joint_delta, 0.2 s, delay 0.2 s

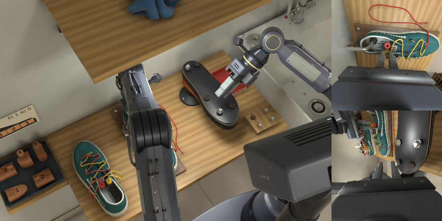R joints 68 74 105 97 -51 88 -145, 441 -226 1036, 0 71 -71, 0 -71 -71, 22. L joints -33 62 -24 67 2 61 109, 571 16 922, 0 0 -100, -100 0 0, 11. Torso joints 541. Base. Camera -103 317 2135, 45 -28 -85, -52 -86 1

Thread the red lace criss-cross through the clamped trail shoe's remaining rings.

L499497500501500502500508 B500500500
